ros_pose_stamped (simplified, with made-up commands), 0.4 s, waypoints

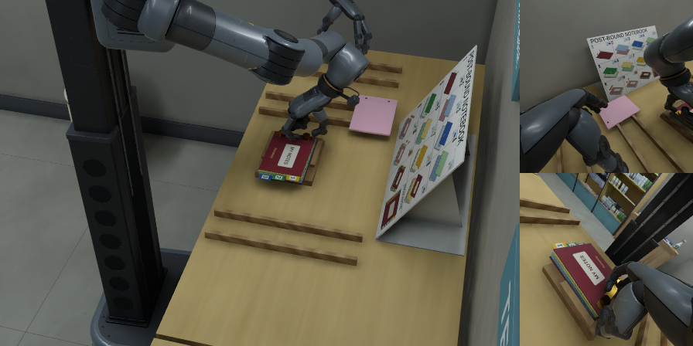R 380 51 44, 1 -1 -100, -97 -25 -1, 16, tips 17 24 107, 26 69 109, 6 44 74, -13 41 66. L 435 298 158, -17 -45 -88, -96 27 5, 96, tips 17 12 122, 29 -105 124, 6 -107 125, -18 -107 121. Base. Camera 552 -1443 1288, -14 73 -67, 98 17 -2
right_pose: {position: {x: 0.3798, y: 0.0512, z: 0.0442}, orientation: {x: -0.790, y: 0.613, z: -0.007, w: 0.002}}
right_gripper: {position: 0.0160}
right_thumb: {thumb_x: 0.0171, thumb_y: 0.0236, thumb_z: 0.1074}
right_index: {index_x: 0.0259, index_y: 0.0686, index_z: 0.1089}
right_middle: {middle_x: 0.0056, middle_y: 0.0436, middle_z: 0.0744}
right_ring: {ring_x: -0.0131, ring_y: 0.0406, ring_z: 0.0664}
left_pose: {position: {x: 0.4354, y: 0.2983, z: 0.1581}, orientation: {x: 0.591, y: -0.768, z: 0.129, w: 0.212}}
left_gripper: {position: 0.0960}
left_thumb: {thumb_x: 0.0172, thumb_y: 0.0120, thumb_z: 0.1217}
left_index: {index_x: 0.0290, index_y: -0.1052, index_z: 0.1238}
left_middle: {middle_x: 0.0056, middle_y: -0.1065, middle_z: 0.1248}
left_ring: {ring_x: -0.0180, ring_y: -0.1066, ring_z: 0.1208}
base: {forward: 0.0000, left: 0.0000, turn_left: 0.000}

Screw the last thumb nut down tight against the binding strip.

right_pose: {position: {x: 0.3798, y: 0.0523, z: 0.0441}, orientation: {x: -0.790, y: 0.614, z: -0.007, w: 0.002}}
right_gripper: {position: 0.0036}
right_thumb: {thumb_x: 0.0174, thumb_y: 0.0337, thumb_z: 0.1076}
right_index: {index_x: 0.0258, index_y: 0.0623, index_z: 0.1091}
right_middle: {middle_x: 0.0056, middle_y: 0.0436, middle_z: 0.0754}
right_ring: {ring_x: -0.0131, ring_y: 0.0396, ring_z: 0.0664}
left_pose: {position: {x: 0.4355, y: 0.2982, z: 0.1581}, orientation: {x: 0.591, y: -0.768, z: 0.129, w: 0.211}}
left_thumb: {thumb_x: 0.0170, thumb_y: 0.0127, thumb_z: 0.1220}
left_index: {index_x: 0.0285, index_y: -0.1049, index_z: 0.1239}
left_middle: {middle_x: 0.0056, middle_y: -0.1073, middle_z: 0.1243}
left_ring: {ring_x: -0.0180, ring_y: -0.1057, ring_z: 0.1213}
